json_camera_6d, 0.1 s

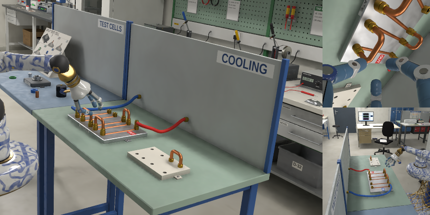R -280 3 1776, 44 68 59, 67 -68 28, 34, tips 0 -25 147, 22 13 146, -22 12 147. Base. Camera 679, 8 -95 -29
{"arm": {"position": [-0.280, 0.003, 1.776], "rotation": [-0.593, -0.274, 0.757, 0.673, -0.685, 0.280], "gripper": 0.034, "thumb": [0.000, -0.025, 0.147], "index": [0.022, 0.013, 0.146], "middle": [-0.022, 0.012, 0.147]}, "base": [0.000, 0.000, 0.000]}

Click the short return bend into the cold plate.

{"arm": {"position": [-0.248, 0.007, 1.736], "rotation": [-0.592, -0.273, 0.758, 0.669, -0.691, 0.274], "gripper": 0.034, "thumb": [0.000, -0.025, 0.146], "index": [0.022, 0.013, 0.146], "middle": [-0.021, 0.012, 0.146]}, "base": [0.000, 0.000, 0.000]}
